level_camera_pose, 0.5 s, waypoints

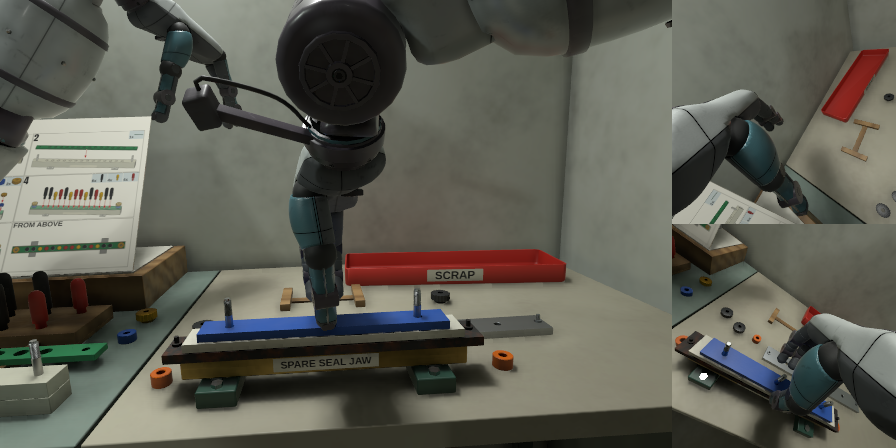R -17 147 401, 1 100 2, -5 -2 100, 49, tips 21 23 153, 34 92 155, 9 93 155. L -216 -71 660, 0 100 0, -53 0 -85, 119, tips 21 13 152, 30 -130 154, 6 -130 154. Base. Camera 242, -1 17 98, 100 3 0
R496537350501600502495498600049t500500500i500500500m500500500 L446482415500600500447500415119t500500500i500500500m500500500 B500500500

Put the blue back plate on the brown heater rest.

R496544350501600503495497600049
